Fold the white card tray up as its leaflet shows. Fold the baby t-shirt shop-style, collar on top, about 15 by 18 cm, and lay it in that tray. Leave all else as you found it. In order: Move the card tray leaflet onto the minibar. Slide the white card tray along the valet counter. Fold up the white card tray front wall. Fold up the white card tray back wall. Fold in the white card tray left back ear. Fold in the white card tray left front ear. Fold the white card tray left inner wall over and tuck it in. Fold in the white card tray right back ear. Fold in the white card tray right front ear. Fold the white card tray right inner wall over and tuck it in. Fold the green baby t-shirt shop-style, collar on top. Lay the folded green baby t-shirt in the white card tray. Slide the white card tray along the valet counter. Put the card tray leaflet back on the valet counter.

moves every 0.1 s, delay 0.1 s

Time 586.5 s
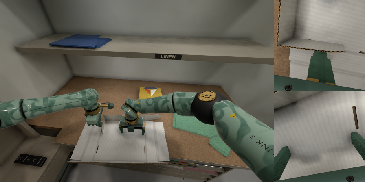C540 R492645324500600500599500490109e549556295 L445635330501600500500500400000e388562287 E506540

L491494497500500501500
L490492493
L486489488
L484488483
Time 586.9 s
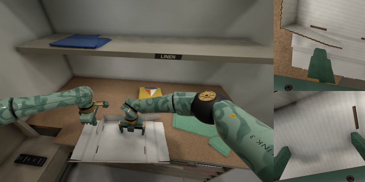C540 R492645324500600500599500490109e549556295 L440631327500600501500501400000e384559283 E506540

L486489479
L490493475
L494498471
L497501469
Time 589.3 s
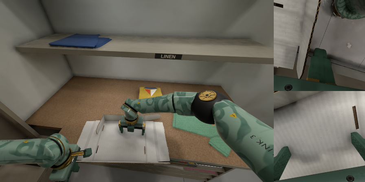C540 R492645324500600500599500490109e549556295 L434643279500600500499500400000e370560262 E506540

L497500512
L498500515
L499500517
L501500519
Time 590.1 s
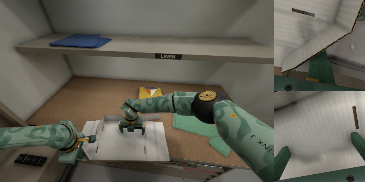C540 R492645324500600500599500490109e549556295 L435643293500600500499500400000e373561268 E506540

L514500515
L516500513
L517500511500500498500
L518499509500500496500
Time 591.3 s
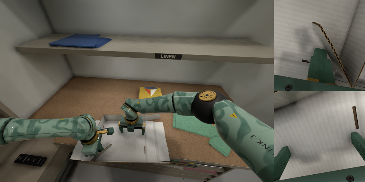C540 R492645324500600500599500490109e549556295 L458643297513599500499500400000e384568279 E506540

L511500490
L509501490
L507500491
L506500492
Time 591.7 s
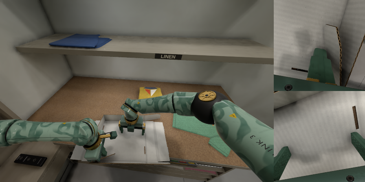C540 R492645324500600500599500490109e549556295 L462643293515599500500500400000e385569280 E506540

L504500494
L502500496
L498499502
L494497509
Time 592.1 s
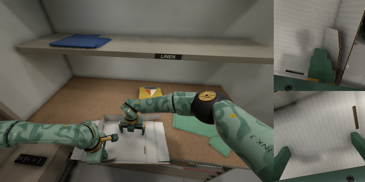C540 R492645324500600500599500490109e549556295 L463643292516599500500500400000e385570280 E506540

L490494515500500502500
L486492517500500504500
L482491515500500506500
L479490512500500506500
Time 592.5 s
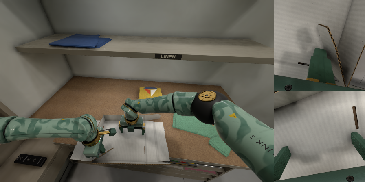C540 R492645324500600500599500490109e549556295 L457640298510599500499500400000e384566281 E506540

L476489509500500506500
L475488506500500505500
L475488500500500505500
L476489496500500505500
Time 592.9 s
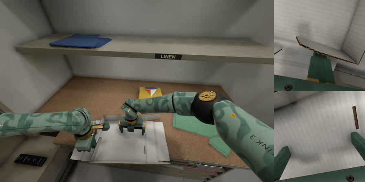C540 R492645324500600500599500490109e549556295 L446635300503600500499500400000e379561277 E506540

L480490495
L485491495
L492495496
hold
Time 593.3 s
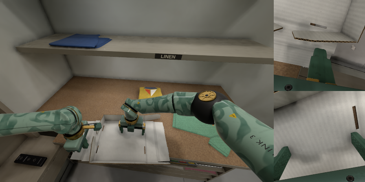C540 R492645324500600500599500490109e549556295 L440631298500600500499500400000e375557273 E506540

hold
hold
hold
Le500509496
Le499517492
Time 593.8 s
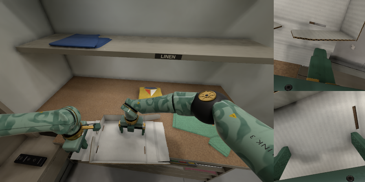C540 R492645324500600500599500490109e549556295 L440631298500600500499500400000e375559272 E506540

Le500518492
Le501517492
Le501518491
Le502518491
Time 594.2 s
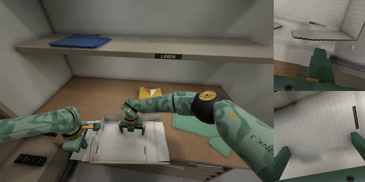C540 R492645324500600500599500490109e549556295 L440631298500600500500500400000e375566268 E506540

Le503518492
hold
hold
hold
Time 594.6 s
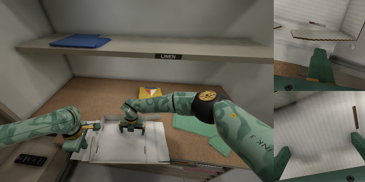C540 R492645324500600500599500490109e549556295 L440631298500600500500500400000e375571266 E506540

R500504501 L499500500
R498504501 L497500501 B500497500
R494504502 L494500501 B500494500
R491504502 L492500501 B500491500
R489504502 L489500501 B500489500
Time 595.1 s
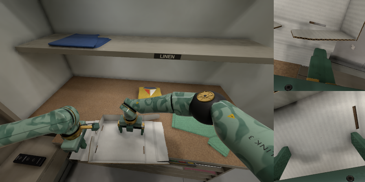C540 R489645324500600500599500490108e547556295 L437631298500600500500500400000e374569265 E506540

R488504502 L487500502 B500487500
R487504502 L486500502 B500486500
R486504502 L486500502 B500485500
R487504502 L486500502 B500486500
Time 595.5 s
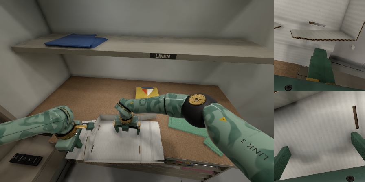C540 R483645325500600500599500490108e541558293 L432631299500600500499500400000e371566261 E506540

R488504502 L487500501 B500487500
R490504502 L489500501 B500489500
R492504502 L491500501 B500491500
R495504502 L495500501 B500494500
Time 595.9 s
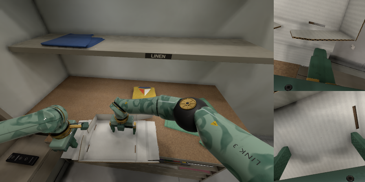C540 R478645325500600500599500490109e535559291 L427631299500600500499500400000e369563258 E506540

L497500501 B500497500
hold
hold
hold
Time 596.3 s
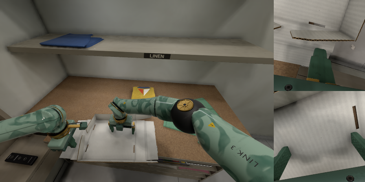C540 R478645325500600500599500490109e534559291 L426631299500600501499501400000e369563258 E506540

R500497500500500500500 L499499500
R500493499 L497498501
R500485497 L494497501
R500480494 L491496499
R500478493500502500500 L490495498499498499500
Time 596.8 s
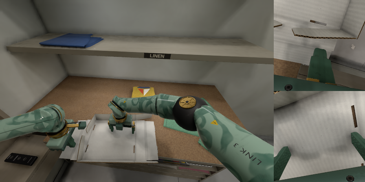C540 R478641324500600500599500490109e537555292 L424630299500600500499500400000e368560256 E506540

R499481493500504500500 L490496499499496499500
R500486493500508500500 L491500499498493498500
R500492492500510500500 L491502498497490497500
R499496491499511500500 L493503497496488496500
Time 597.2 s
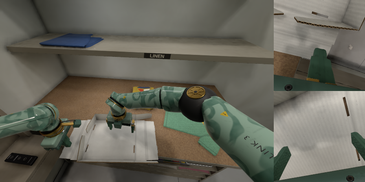C540 R478634321499600500598501481109e540550294 L420629299502600498507498400000e366557253 E506540

R499498492499512500500 L493503497496487496500
R500499492500513500500 L493503497496487496500
R500499492500513500500 L493503497496487495500
R499498491500512500500 L494503497496487495500
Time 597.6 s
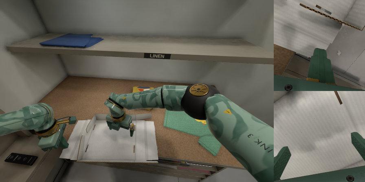C540 R478633318500600500593500464109e541549294 L417631298509599493526491404000e365554251 E506540

R499498491500512500500 L494503497496488496500
R500498492500512500500 L493503497496488496500
R500499492500512500500 L493503497496487496500
R499499492500512500500 L493503498496487496500
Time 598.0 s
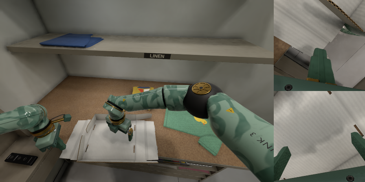C540 R477632314500600500585500447109e542548294 L414632297517598490542483411000e364552249 E506540

R499498491500512500500 L494503498496487496500
R500498492500512500500 L494503498496488496500
R500498492500512500500 L494503498496488496500
R500498492500513500500 L493503498496487496500
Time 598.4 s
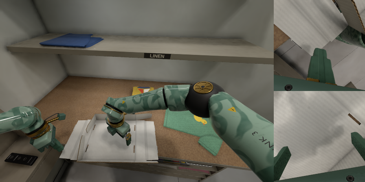C540 R477632311500600500574500433109e542548295 L411634296525596488557475422000e363550247 E506540

R499498492500512500500 L493503498496487496500
R499499492500512500500 L494503498496488496500
R499499492500512500500 L494503498496488496500
R500498492500512500500 L494503498496487495500
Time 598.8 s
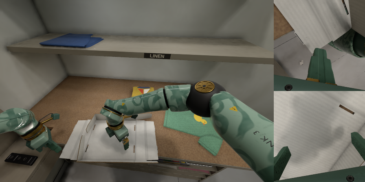C540 R477631308500600500560500420109e543548295 L408635295533594487569467436000e363548245 E506540

R500498491500512500500 L493503498496487495500
R500498491500513500500 L493503498496487496500
R499499492500513500500 L494503498496488496500
R499499492500512500500 L494502499496488496500
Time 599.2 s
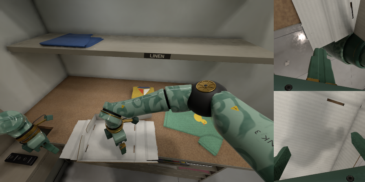C540 R476631304500600500544500410109e543548295 L405637295541590489578459452000e362546244 E506540

R500498491500512500500 L493502499496487496500
R500498492500512500500 L493503498496487496500
R499498492500512500500 L494503499496487496500
R499498492500512500500 L494503500496488496500
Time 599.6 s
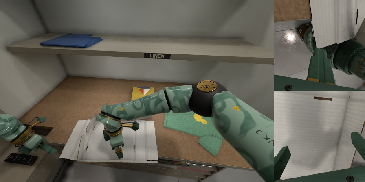C540 R476630301500600500527500404109e544548295 L402638294548587492582452471000e362545243 E506540

R500498492500512500500 L493503499496488496500
R500499492500512500500 L493503498496487496500
R500500492500512500500 L494503499496488496500
R500505493500510500500 L497507500497490495500
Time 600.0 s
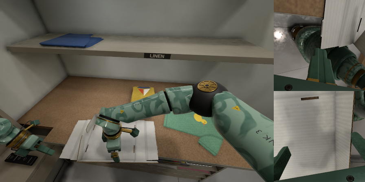C540 R476630298500600500509500400109e544548295 L399639294554584496583446489000e362545243 E506540

R500510494500507500500 L501513500498492494500
R500518497500504500500 L506518500499495494500
R500523499 L511521500499498494500
R500524499e498520496 L513520500500500496500
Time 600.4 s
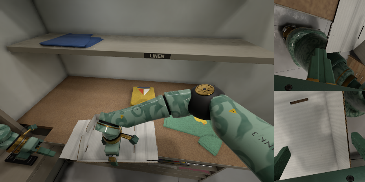C540 R476635296500600500499500400109e543553294 L400646294561579500579439499000e363552245 E506540

R500520499500500500500 L514517499500500497500
R501514499 L512510499
R500508500 L508506500
R500504500 L504502500
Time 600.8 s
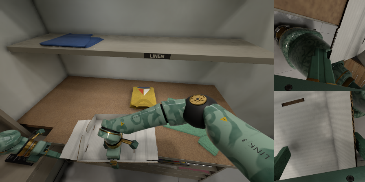C540 R476643296500600500499500400109e542559293 L405652294565576499576435500000e364557246 E506540

hold
hold
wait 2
R501501500
R501503500
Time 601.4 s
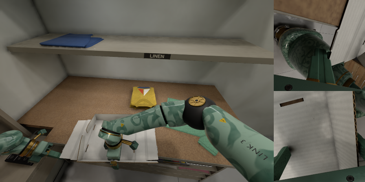C540 R476644296500600500499500400109e542559293 L406653294564576499576436500000e364557246 E506540

hold
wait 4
R500500499
hold
hold
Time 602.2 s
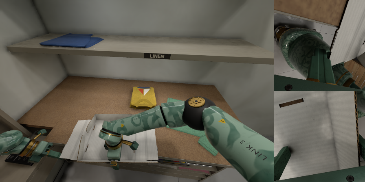C540 R476645296500600500499500400109e542560293 L406653294564576499576436500000e364557246 E506540

hold
R500501499
R500503499
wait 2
R500504500
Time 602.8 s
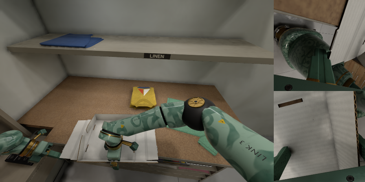C540 R476645296500600501499501400109e542560293 L406653294564576500576436500000e364557246 E506540

R500505500
hold
R500505500
hold
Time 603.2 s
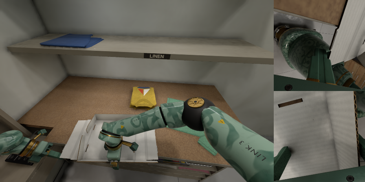C540 R476646296500600502499502400108e542560293 L405653294564576500576436500000e364557247 E506540

hold
R501505501498500500494
R501506503
R501506503497500500495
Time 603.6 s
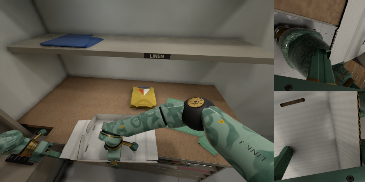C540 R476646296500600503499503400102e542560293 L406653294564576500576436500000e364557247 E506540

R501506504
R500506503497500500495
R500506504 L501500501
R501506503497500500495 L504498501
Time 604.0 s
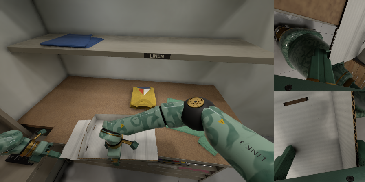C540 R476646298500600502499502400091e542560293 L406653294564576500576436500000e364557247 E506540

L506496502
R501506501 L505492502
L506488502500500500500
L507484501
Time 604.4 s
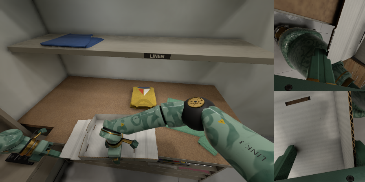C540 R476646299500600502499502400086e542560293 L407649294564577500577436499000e364555246 E506540

L508482502
L510480503
L511479506
L512479512
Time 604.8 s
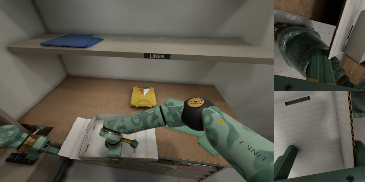C540 R476646299500600502499502400087e542560293 L410641295564577500577436499000e362549245 E506540

L511480517
L510484523
L509488528
L508491531
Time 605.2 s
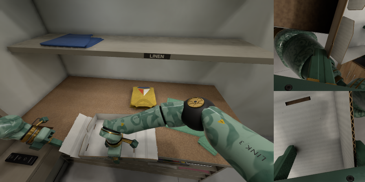C540 R476645299500600502498502400087e542560293 L414635304564577500577436499000e363552247 E506540

L509492530500500500500
L509493529
R500506498497499500500 L509494528
L509494525
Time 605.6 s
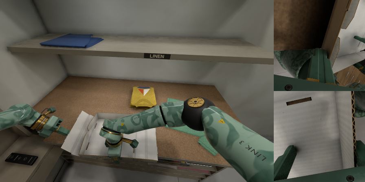C540 R476646299500600503498503400088e542560293 L417632316564577499577436499000e366559253 E506540

L509494520
L508495512
L507497506
hold
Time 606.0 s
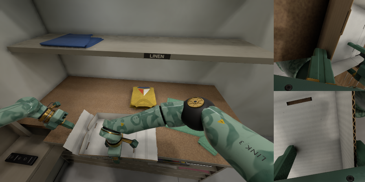C540 R476646299500600503498503400087e542560293 L420630321564577499577436499000e368561257 E506540

L502500502
hold
L501500501
L501500500500501500510
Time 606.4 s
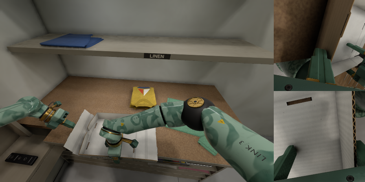C540 R476646299500600503498503400087e542560293 L420630322564577500577436499000e368562257 E506540

L503500500500503500509
L504499500500504500520
L507499500500503500500e501498504
L510499500500501500512
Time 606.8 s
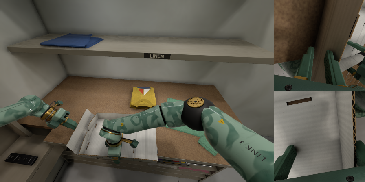C540 R476645299500600503498503400087e542560293 L422630322564577497577436496020e369562259 E506540

L511501499
L511502499500500499508
L512504499
L514505499500500500503
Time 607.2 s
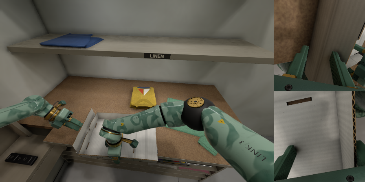C540 R476645299500600503498503400087e542560293 L427630321565576497576435496040e369562260 E506540

L516505499500500502500
L516504499500500503500
L514504499500500505500
L513505499500500506500
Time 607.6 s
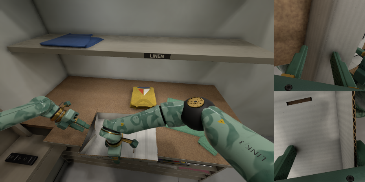C540 R476645299500600503498503400088e542560293 L433632321561579497579439496042e371564261 E506540

L512505499500501507500
L511505499500501507500
L509505500500500507500
L507506500500500506500
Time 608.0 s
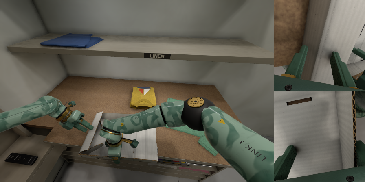C540 R476645299500600503498503400088e542560293 L436633321553585497585447495042e372565264 E506540

L505505500500500504500
hold
hold
hold
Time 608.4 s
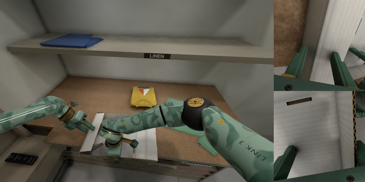C540 R476645299500600503498503400088e542560293 L437634321550586497586450495042e372565265 E506540

L500499500
L498497500500500500496
L497498500
L496500501500500501500
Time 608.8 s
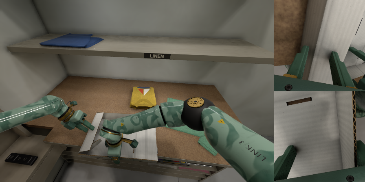C540 R476645299500600503498503400088e541560293 L437633321551586498586449495038e372564264 E506540

L497501501500500502500
L497501501500500503497
hold
hold
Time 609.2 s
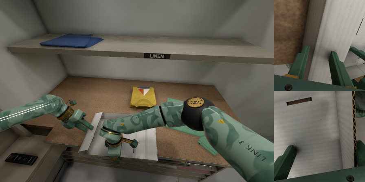C540 R476645299500600503498503400088e541560293 L436632321549587497587451495036e372564264 E506540

L498503500
hold
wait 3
L498503500500500503497
L499504500500500505500
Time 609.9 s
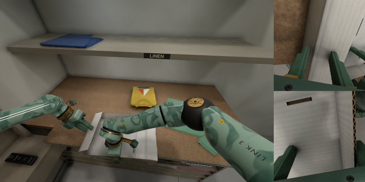C540 R476645299500600503498503400088e541560293 L436632321548588498587452495034e372564264 E506540

L500506500500500508497
L501507500500500510495
L500508500500500511500
L499508500500500511500
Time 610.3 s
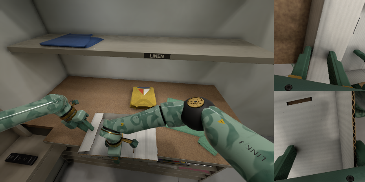C540 R476645299500600503498503400087e541560293 L437634321538593498592462495030e373564267 E506540

L499507500501500510500
L498507500501500510497
L498507500500500511500
L498508501500500511496
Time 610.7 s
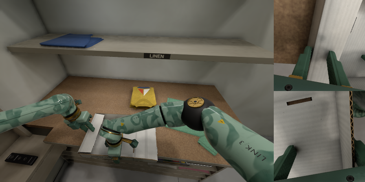C540 R476645299500600503498503400087e542560293 L437635321525597499597475495029e376565270 E506540

L497508501500500509500
R500506497 L497507501500500508500
hold
L498506501
